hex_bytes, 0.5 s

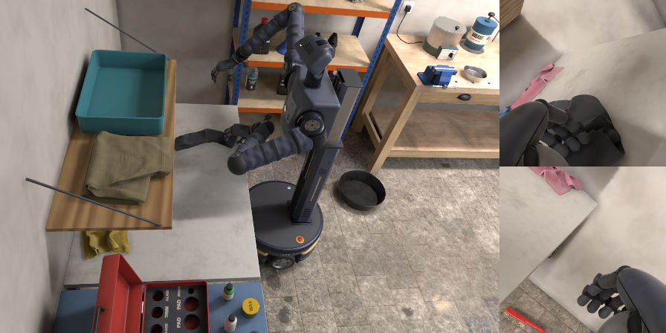R 16 1309 1834, -9 100 -2, -98 -9 -20, 55, tips 15 12 124, 21 82 125, 4 82 125, -13 82 122, -27 84 109. L 101 1379 1454, -28 96 10, 89 29 -34, 42, tips 15 -18 124, 21 -75 125, 4 -75 125, -13 -75 122, -28 -77 109. Base. Camera 2204, 10 73 68, 99 -13 0

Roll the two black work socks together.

8008008008008008006D68008008008008008008008008008008008008008008007F67FE816800800800900800800800800800800800800800800800800800800800800800800
